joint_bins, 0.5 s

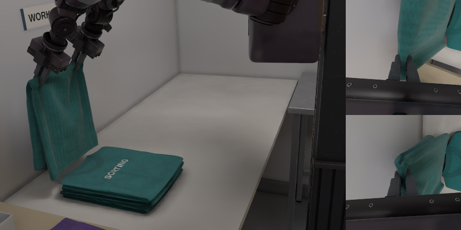R joints 108 -7 -125 54 -56 3 72, 721 10 379, 57 -6 -82, -81 8 -58, 8. L joints 109 28 -121 71 -47 1 42, 739 194 379, 57 -5 -82, -82 8 -57, 9. Torso joints 899. Base. Camera 27 1153 687, 28 -89 -37, -96 -28 -6

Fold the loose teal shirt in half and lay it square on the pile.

124 135 130 150 130 112 139 9 125 136 123 146 136 116 134 11 128 128 128 128
